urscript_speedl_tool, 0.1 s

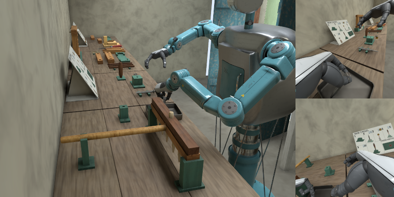R 46 375 1459, -9 56 -83, -99 0 10, 83, tips 15 -2 124, 22 95 126, 4 96 125. L 89 496 1271, 19 84 52, 94 0 -35, 4, tips 15 -33 125, 16 -59 125, 7 -45 63. Base. Camera 594, 0 37 93, 100 0 0

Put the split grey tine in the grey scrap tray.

speedl(in_tool([0.000, 0.000, 0.000, 0.00, 0.00, 0.00]), a=5) # right
rq_move(36) # right
set_thumb([0.000, 0.000, 0.000]) # right
set_index([0.000, 0.000, 0.000]) # right
set_middle([0.000, 0.000, 0.000]) # right
speedl(in_tool([0.008, 0.003, 0.142, 0.00, -0.12, 0.01]), a=5) # left
rq_move(255) # left
set_thumb([0.000, 0.000, 0.000]) # left
set_index([0.000, 0.000, 0.000]) # left
set_middle([0.000, 0.000, 0.000]) # left
set_base([0.000, 0.000, 0.00])
